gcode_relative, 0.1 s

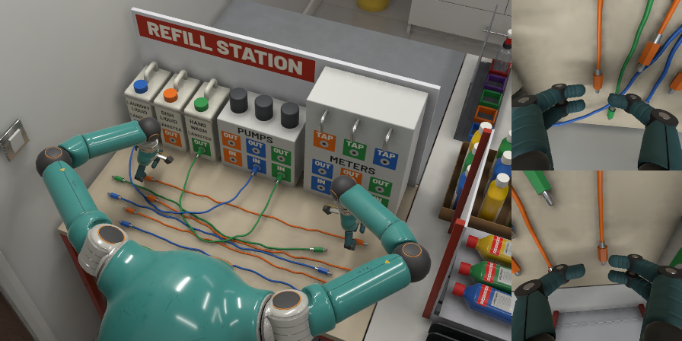R 519 -272 46, 6 -22 -97, 100 2 6, 29, tips 0 -24 129, 12 23 130, -12 22 130. L 511 432 48, 4 23 -97, -100 -1 -4, 29, tips 0 23 129, 12 -22 131, -12 -23 130. Base. Camera -535 -463 1623, 58 28 -77, 40 -92 -3

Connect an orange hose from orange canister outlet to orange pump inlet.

T1 G91 G1 X3.9 Y0.9 Z-9.6 A0.0 B0.0 C0.6 S23.6
T1 M100 (thumb) 0.0 1.8 -1.0
T1 M100 (index) 0.0 -1.3 -0.6
T1 M100 (middle) 0.0 -1.1 -0.6
T2 G91 G1 X1.0 Y-1.3 Z-10.0 A0.0 B0.0 C0.0 S23.0
T2 M100 (thumb) 0.0 -1.7 -1.2
T2 M100 (index) 0.0 1.6 -1.1
T2 M100 (middle) 0.0 1.6 -1.1
